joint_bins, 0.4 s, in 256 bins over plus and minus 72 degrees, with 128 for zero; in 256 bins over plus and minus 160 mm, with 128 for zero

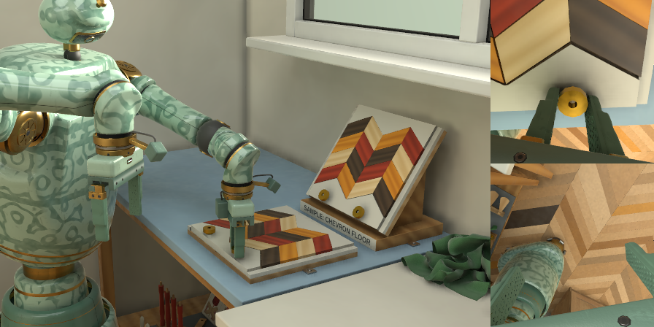R joints -3 115 21 118 142 -98 64, 416 -382 216, 0 0 -100, 0 -100 0, 110. L joints 79 -6 -69 67 104 -125 -40, 523 -68 44, -1 0 -100, 51 -86 -1, 29. Torso joints 232. Base. Camera 925 -1316 628, -28 92 -29, 96 29 0

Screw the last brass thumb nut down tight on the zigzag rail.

128 128 128 128 128 128 128 255 124 126 134 127 125 122 44 44 128 128 128 128
